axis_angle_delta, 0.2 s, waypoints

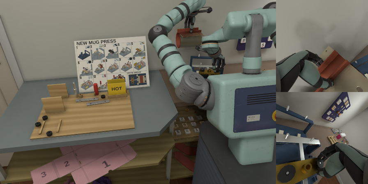R 433 -26 132, 1 0 -100, 39 -92 1, 21, tips 5 23 103, 19 56 105, 3 58 106. L 630 80 301, 0 0 -100, -100 0 0, 46, tips 13 -8 104, 18 -66 105, 3 -66 105. Base. Camera -576 515 688, 84 -9 -54, -12 -99 -3

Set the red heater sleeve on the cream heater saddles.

right position: 0.0 0.0 0.0; gripper: 3.6; thumb: 0.6 -0.7 0.1; index: -0.1 0.8 0.0; middle: 0.0 0.5 0.0
left position: 0.0 0.0 0.1; rotation: 0.98 -0.16 0.08 0.1; gripper: 3.1; thumb: 0.0 -1.8 -0.2; index: 0.0 1.1 -0.1; middle: 0.0 0.7 -0.2
base: 0.0 0.0 0.0
